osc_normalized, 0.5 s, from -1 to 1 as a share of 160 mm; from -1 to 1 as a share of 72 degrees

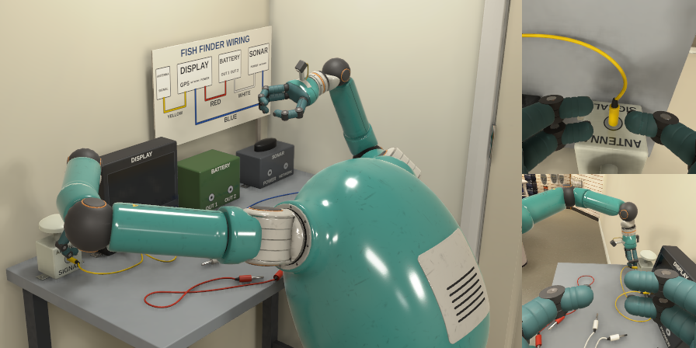R 369 -123 352, 18 95 -27, 97 -13 20, 24, tips 0 -21 129, 12 20 130, -12 20 130. L 573 295 75, 25 -9 -97, 1 100 -9, 25, tips 0 21 130, 12 -21 131, -12 -20 130. Base. Camera -749 1293 869, 59 -73 -35, -78 -63 1

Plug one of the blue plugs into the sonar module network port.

[0.245, 0.190, -0.590, -0.435, -0.411, 0.197, 0.61, 0.000, 0.000, 0.000, 0.000, 0.000, 0.000, 0.000, 0.000, 0.000, 0.000, 0.000, 0.000, 0.000, 0.000, 0.000, 0.61, 0.000, 0.000, 0.000, 0.000, 0.000, 0.000, 0.000, 0.000, 0.000, 0.000, 0.000, 0.000]
